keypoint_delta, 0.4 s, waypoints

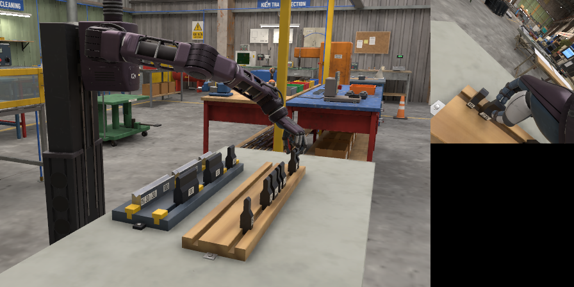R 260 311 1281, -1 100 1, 92 1 -39, 20, tips 13 23 104, 20 56 105, 6 55 105, -8 33 56, -18 33 50. Base. Camera 404, 0 22 98, 100 -2 0

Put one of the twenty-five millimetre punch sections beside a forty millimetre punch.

R500515501511500495490500503t500505500i500493500m500493500r500500500l500500499 B500500500
